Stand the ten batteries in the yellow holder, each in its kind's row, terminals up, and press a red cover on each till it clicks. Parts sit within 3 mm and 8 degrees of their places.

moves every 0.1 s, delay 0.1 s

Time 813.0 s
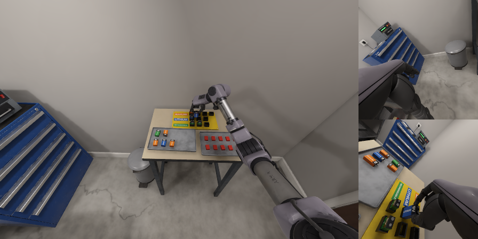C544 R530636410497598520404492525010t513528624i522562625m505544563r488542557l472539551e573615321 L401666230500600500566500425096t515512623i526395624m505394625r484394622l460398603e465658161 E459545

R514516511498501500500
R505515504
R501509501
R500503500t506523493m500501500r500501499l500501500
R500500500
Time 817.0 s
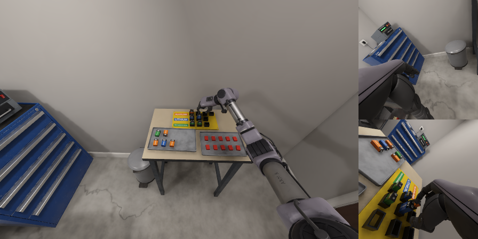C544 R541641414493594533402487518020t515522624i523570625m505544574r489540566l473538559e583614319 L401666230500600500566500425096t515512623i526395624m505394625r484394622l460398603e465658161 E459545

R502506500
R500520498
R500532497
R501529497
R501522495
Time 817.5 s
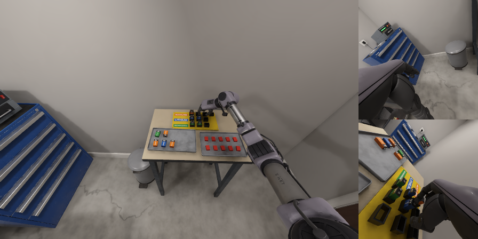C544 R542647414491594533403485517019t515522624i522569624m505544574r489540566l473538559e584615318 L401666230500600500566500425096t515512623i526395624m505394625r484394622l460398603e465658160 E459545

R501515495i500501502
Ri500501502
hold
hold
R500506497
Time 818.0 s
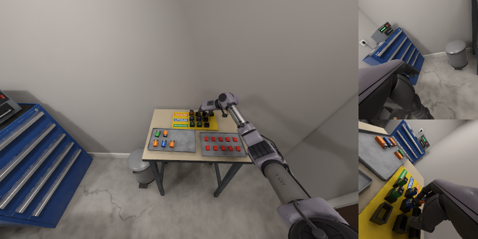C544 R542647414490594533403484517019t515522624i523570625m505544574r489540566l473538559e585615317 L401666230500600500566500425096t515512623i526395624m505394625r484394622l460398603e465658160 E459545

R500498497
R495491494498500497500
R488486491498501498500
R479488484496502499500
R470494475495502499500i500499499
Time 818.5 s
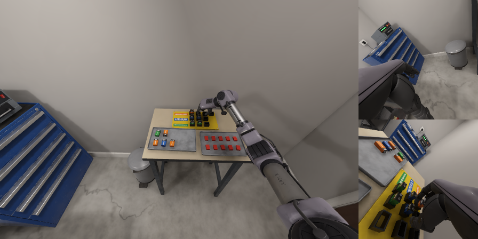C544 R537643410493596529403488519020t515522624i523571626m505544574r489540566l473538559e584616317 L401666230500600500566500425096t515512623i526395624m505394625r484394622l460398603e465658161 E459545

R465499468495502499500
R463503466495502500500
R462505467495502500500
R462505468495502500500
R462506467495502500500
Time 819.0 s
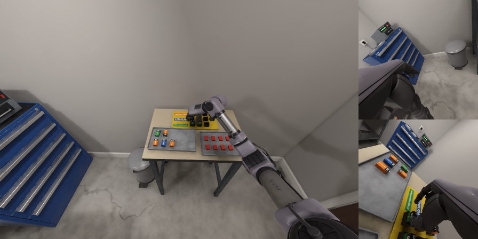C544 R517644392495598520403490524019t515522624i523570625m505544574r489540566l473538559e578627312 L401666230500600500566500425096t515512623i526395624m505394625r484394622l460398603e465658161 E459545

R463507468495502499500
R463508468495502499500
R462508468495502500500
R466509470494502500500
R469510473494502499500
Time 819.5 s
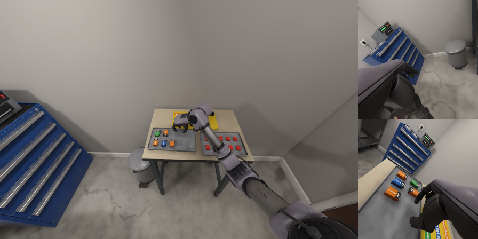C544 R497648374497599511404494529019t515522624i523570625m505544574r489540566l473538559e561638303 L401666230500600500566500425096t515512623i526395624m505394625r484394622l460398603e465658161 E459545

R477510480496502499500
R485510488497501500500
R493507494
hold
hold
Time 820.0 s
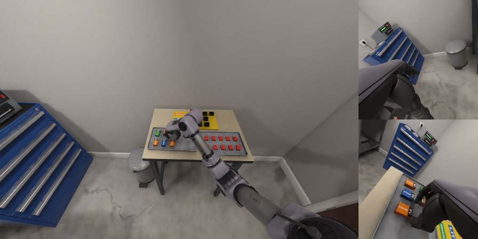C544 R490652368498600506405496531019t515522624i523570625m505544574r489540566l473538559e553641299 L401666230500600500566500425096t515512623i526395624m505394625r484394622l460398603e465658161 E459545

hold
R501506500
R501512500501500500500
R501514500
R500513500
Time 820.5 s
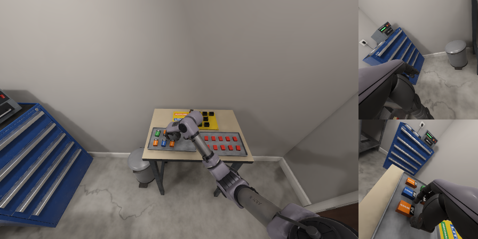C544 R490656368498600507405496531019t515522624i523570625m505544574r489540566l473538559e553642298 L401666230500600500566500425096t515512623i526395624m505394625r484394622l460398603e465658161 E459545

R500509500
R500505500t500501500i500499500
Rt500504500i499496500
hold
Rt500504500i499496500
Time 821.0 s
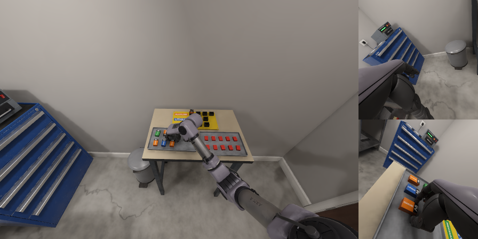C544 R490659368498600507405496531016t515524624i522568625m505544574r489540566l473538559e554643296 L401666230500600500566500425096t515512623i526395624m505394625r484394622l460398603e465658161 E459545

Rt500503500i499495500
Rt500503500
Rt501500500i500499500
Rm500500499r500500499
R500499500l500500499
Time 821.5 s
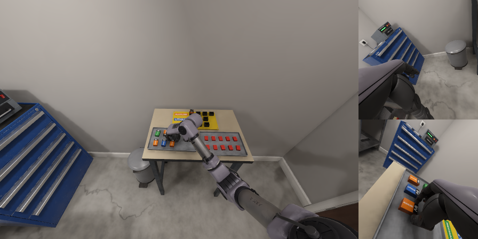C544 R490659368498600507405496531013t515526624i522565626m505544574r489540566l473538559e554643296 L401666230500600500566500425096t515512623i526395624m505394625r484394622l460398603e465658161 E459545

R500493499t500502500i500498500m500500498
R500485498r500500499
R499482495503500500500i500498499
R499484492507500499500i500498499
R498490489515500498500
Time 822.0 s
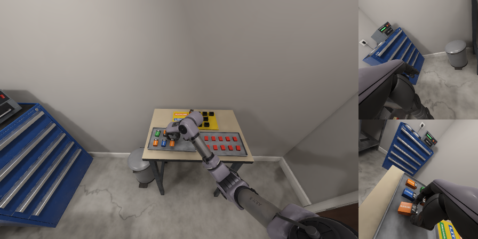C544 R490653366498599511405495531013t515526624i522564626m505544572r489540564l473538558e553643297 L401666230500600500566500425096t515512623i526395624m505394625r484394622l460398603e465658161 E459545

R497495488522500497500
R498500488526500496500
R499503489526500496500
R499504490519500497500
R499505492510500498500
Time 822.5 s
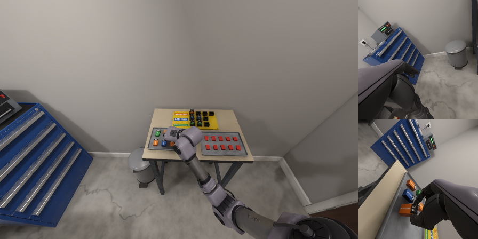C544 R489651361504585552404488527013t515526624i522564626m505544572r489540564l473538558e546654274 L401666230500600500566500425096t515512623i526395624m505394625r484394622l460398603e465658161 E459545

R499504493504500499500
R499502492
hold
hold
R500501500
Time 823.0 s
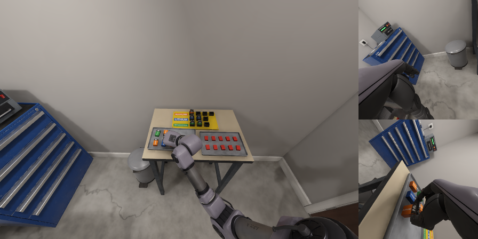C544 R489652358504583555404488526013t515527624i522564626m505544572r489540564l473538558e545655269 L401666230500600500566500425096t515512623i526395624m505394625r484394622l460398603e465658161 E459545

hold
R500499500t500504499i500497499
R502493502t501511497i499490497m500500499r500500499l500500499
R505485507t502519494i499483494m500500497r500500497l500500498
R512480518499500500500t502523493i498478492
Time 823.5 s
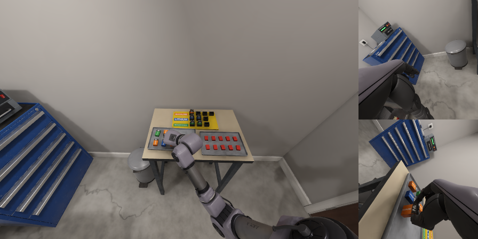C544 R490649360504583555404488526010t514529624i522564625m505544571r489540563l473538557e545654272 L401666230500600500566500425096t515512623i526395624m505394625r484394622l460398603e465658161 E459545

R519480528497499501500t503522493m500500497r500500497l500500498
R525482536497499501500m500500497r500500497l500500498
R527485540497499501500i498479491m500500497l500500498
R527489541497499501500t506521493m500500497r500501497l500500498
R528490541498499501500
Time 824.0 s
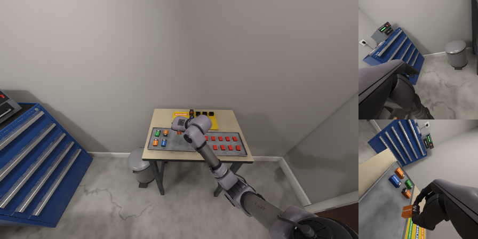C544 R501641376503586551404488526009t512529624i522563625m505544567r489540559l473538555e561647291 L401666230500600500566500425096t515512623i526395624m505394625r484394622l460398603e465658161 E459545

R528491541498500501500t506522493m500500497r500501498l500501498
R529493541498500501500
R528494541498499502500t506522493m500501498r500501499l500501498
R528495542498499501500
R528495542498499501500
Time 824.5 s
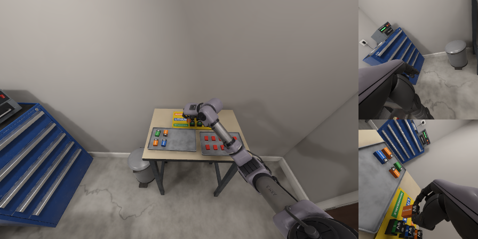C544 R517637399500588547404487525010t513529624i522563625m505544563r488542557l473539552e577632308 L401666230500600500566500425096t515512623i526395624m505394625r484394622l460398603e465658161 E459545

R528497542498499501500r500501499l500501499
R529499542498500501500
R528502541498500501500
R525507537498499501500
R520512530498499500500
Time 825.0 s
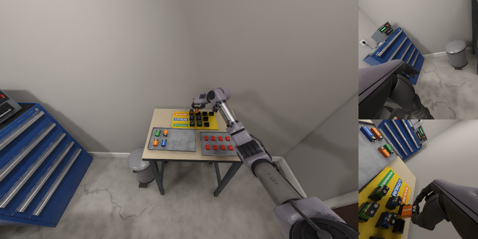C544 R532637421497591542404486524010t513529624i522563625m505545563r488543556l472540551e574617320 L401666230500600500566500425096t515512623i526395624m505394625r484394622l460398603e465658161 E459545

R511515517
R504515506499500499500
R501511501
hold
hold
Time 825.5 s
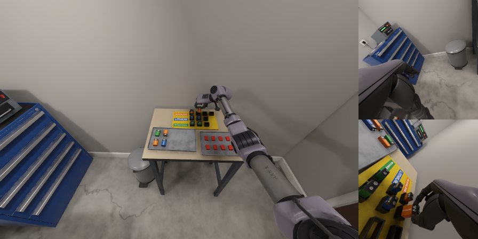C544 R537643427497592540404487524010t513529624i522563625m505545563r488543556l472540551e567607325 L401666230500600500566500425096t515512623i526395624m505394625r484394622l460398603e465658161 E459545

Rt506522493
R499501500
R498503501500501501500
R497505503500501502500
R499507505
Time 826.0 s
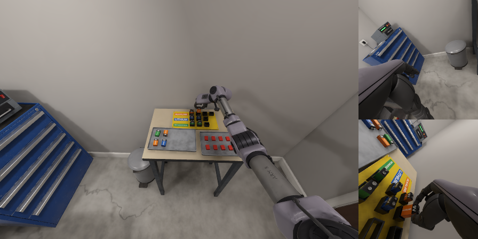C544 R536644428497592540404486525010t514529624i522563625m505545563r488543556l472540551e566608325 L401666230500600500566500425096t515512623i526395624m505394625r484394622l460398603e465658161 E459545

R500506505501500500500
R500503502505500500500
R500503496508500500500
R500505492510500500500
R499506492510500500500t506523492
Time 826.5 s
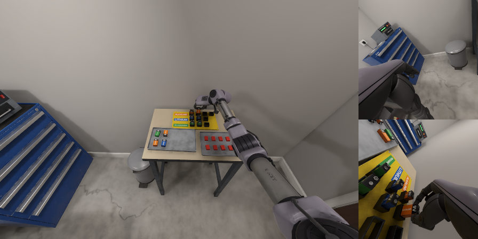C544 R536646429497588548404484523010t514529624i522563625m505545563r488543556l472540551e568611323 L401666230500600500566500425096t515512623i526395624m505394625r484394622l460398603e465658161 E459545

R499507495506500500500
R500508497
hold
hold
R499506498
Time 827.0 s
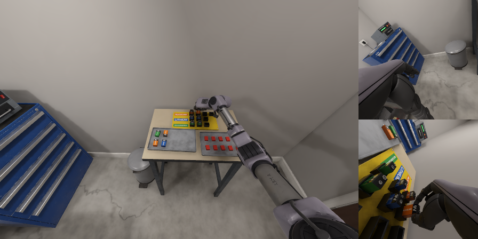C544 R536647427497584555404482522009t513529624i522563625m505545563r488543556l472540551e575618318 L401666230500600500566500425096t515512623i526395624m505394625r484394622l460398603e465658161 E459545

hold
Rt506516495i499483494
Rt502506499i499494499
Rt501500500i500501500
Rt500499500
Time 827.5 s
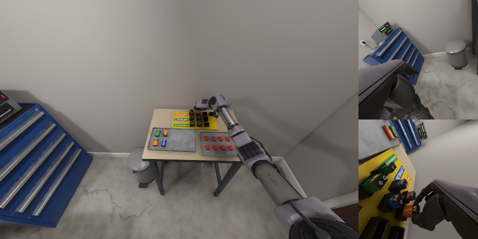C544 R536647427497584555404482522011t513528624i522564625m505545563r488543556l472540551e575618318 L401666230500600500566500425096t515512623i526395624m505394625r484394622l460398603e465658161 E459545

Ri500501500
R500501500t501500500i500501500
Rt501498500i500503500
Rt501496500i500505500m500499503r500499503l500499502
Rt502495500m500499507r500499505l501498505
Rt501497500m500498507r500499505l501498507
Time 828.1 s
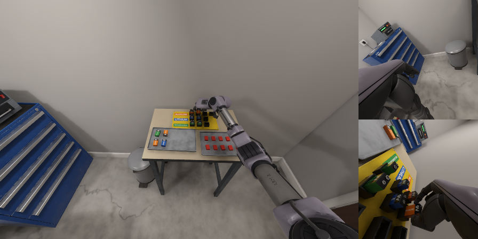C544 R536648427497584554404482522016t513525624i522567625m505544564r488543556l472540551e574618319 L401666230500600500566500425096t515512623i526395624m505394625r484394622l460398603e465658161 E459545

R500499500t501499500m500500506r500499506l500499505
R500492500m500500505r500499505l500500504
R500485500r500499504
R501483501499498500500
R503486502498496499500r500499501
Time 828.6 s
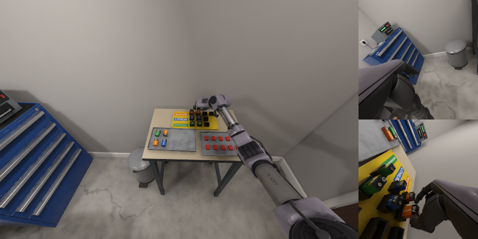C544 R536644427496584554404482522019t514522624i523570626m505543574r489541565l473538559e575616320 L401666230500600500566500425096t515512623i526395624m505394625r484394622l460398603e465658161 E459545

R508491502497496499500
R512495501497496500500r500500501
R514499501498496500500
R513501501498497499500
R508502501
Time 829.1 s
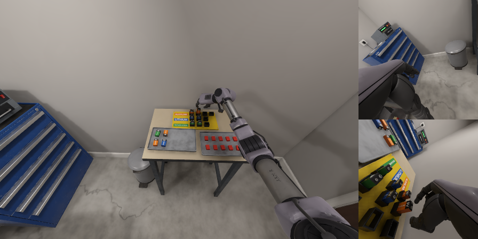C544 R540641428493586550403484516019t514522624i523570626m505543574r489540566l473538559e575611322 L401666230500600500566500425096t515512623i526395624m505394625r484394622l460398603e465658161 E459545

R503505500500499500500
R500520498
R499532497
R499530496
R499523494498500499500i500503501
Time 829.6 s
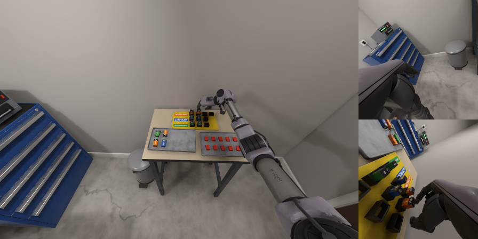C544 R542646428492586550402483514018t514522624i522567624m505543574r489540566l473538559e575611322 L401666230500600500566500425096t515512623i526395624m505394625r484394622l460398603e465658160 E459545

Ri500503502
Ri500504502
hold
Ri500504502
R500516495i500505502
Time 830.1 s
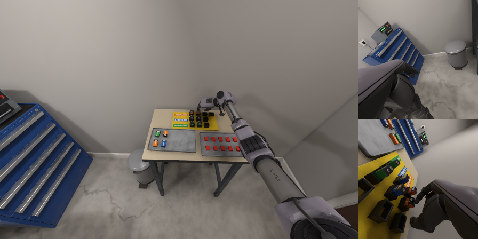C544 R542647428491586550403482514019t514522624i522569625m505543574r489540566l473538559e575612322 L401666230500600500566500425096t515512623i526395624m505394625r484394622l460398603e465658160 E459545

R500508496
R499499497
R493492495
R486487491499501498500
R477488484i500500499
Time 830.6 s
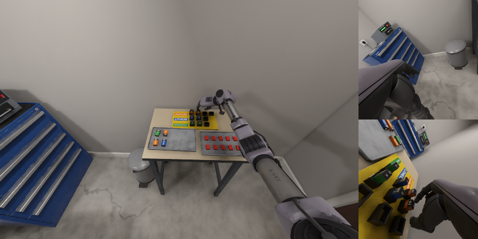C544 R541645426493587549402484514021t514522624i523573627m505543574r489540566l473538559e575611323 L401666230500600500566500425096t515512623i526395624m505394625r484394622l460398603e465658161 E459545

R468493475499501499500i500498499
R462499470498501500500i500497499
R460502469498502500500
R460503470
R459504469499501499500
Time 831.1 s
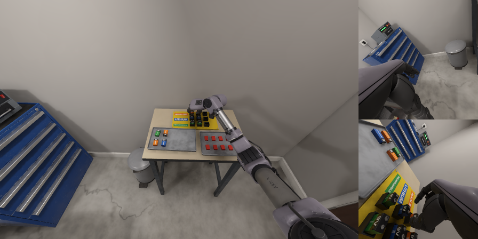C544 R522643412495588547403486518020t514522624i523570626m505543574r489540566l473538559e575623315 L401666230500600500566500425096t515512623i526395624m505394625r484394622l460398603e465658161 E459545

R460505469
R459506469499501499500
R460506470498501499500
R460507470498501500500
R459507469499501500500
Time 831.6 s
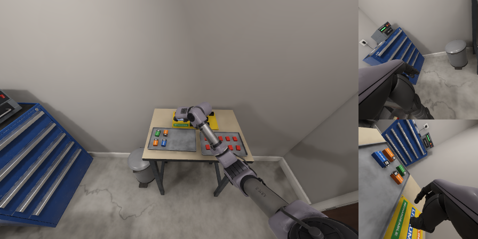C544 R500646395498589545403488520020t514522624i523570626m505543574r489540566l473538559e562635307 L401666230500600500566500425096t515512623i526395624m505394625r484394622l460398603e465658161 E459545

R460508470499501499500
R463508472499501499500
R465509474499501499500
R475510481499501499500
R484510488499501500500
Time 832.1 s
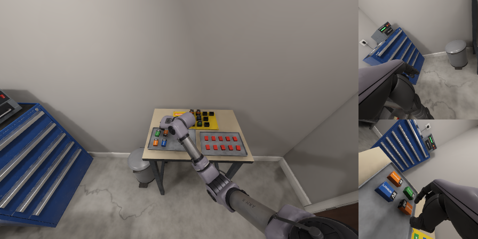C544 R480650380500590543403489522019t514522624i523570626m505543574r489540566l473538559e542642294 L401666230500600500566500425096t515512623i526395624m505394625r484394622l460398603e465658161 E459545

R493506495
hold
R500500500
hold
R500501500501500499500
R501506499507500499500
